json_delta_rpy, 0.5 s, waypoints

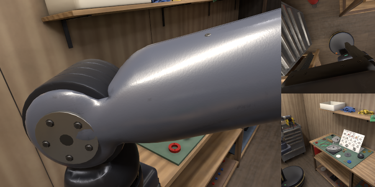R 414 202 293, 0 0 -100, 0 -100 0, 110. Base. Camera 299 280 581, 56 -73 -40, -82 -56 -13

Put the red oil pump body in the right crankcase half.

{"arm": {"position": {"x": -0.3, "y": 0.9, "z": -0.1}, "rotation": {"roll": 0.1, "pitch": 0.0, "yaw": 0.0}}, "base": {"forward": 62.6, "left": -112.5, "turn_left": -2.5}}
